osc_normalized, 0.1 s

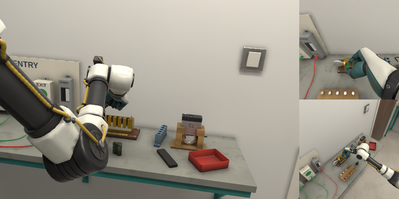R 559 -322 128, 24 55 -80, 91 -41 -1, 1, tips 15 34 124, 16 58 125, 7 44 69, -10 41 61, -21 40 55. Base. Camera -321 -466 441, 96 -3 -29, -1 -100 7

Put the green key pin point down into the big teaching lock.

[0.083, -0.018, -0.011, 0.000, 0.000, 0.000, 1.00, 0.000, 0.000, 0.000, 0.000, 0.000, 0.000, 0.000, 0.000, 0.000, 0.000, 0.000, 0.000, 0.000, 0.000, 0.000, 0.000, 0.000, 0.000]
